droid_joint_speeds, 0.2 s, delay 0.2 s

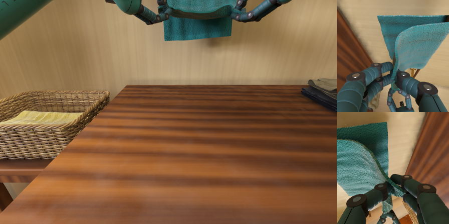R joints 80 74 -39 100 -102 38 18, 686 -189 1033, 73 54 -42, -42 -14 -90, 0, tips 0 -6 146, 12 4 147, -12 7 149. L joints 71 34 -19 101 -134 49 9, 681 11 1039, 72 -67 -20, 16 -11 98, 0, tips 0 4 146, 12 -8 147, -12 -5 146. Torso joints 397. Base. Head 0 24. Camera 190 0 957, 91 0 -41, 0 -100 0

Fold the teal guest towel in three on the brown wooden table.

[0.00, 0.01, 0.00, 0.01, -0.01, 0.01, 0.02, 1.00, 0.000, 0.000, 0.000, 0.000, 0.000, 0.000, 0.000, 0.000, 0.000, 0.02, 0.01, 0.00, 0.00, 0.00, 0.04, 0.02, 1.00, 0.000, 0.000, 0.000, 0.000, 0.000, 0.000, 0.000, 0.000, 0.000, 0.000, 0.000, 0.000, 0.00, 0.00, 0.00]
